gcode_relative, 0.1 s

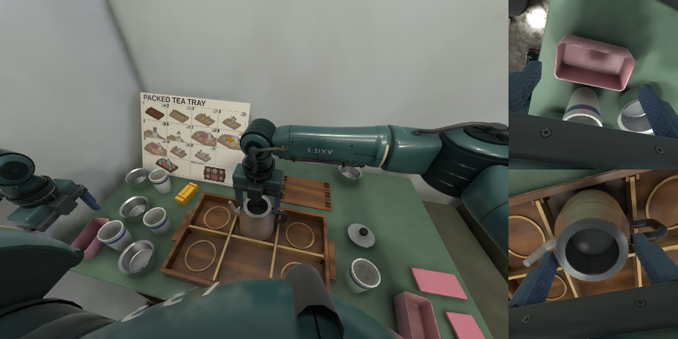R 396 79 121, 0 0 -100, 1 -100 0, 85. L 242 523 91, 0 0 -100, 99 14 0, 109. Base. Camera 110 19 527, 71 17 -69, 24 -97 0

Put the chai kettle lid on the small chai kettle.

T1 G91 G1 X1.7 Y-11.1 Z6.6
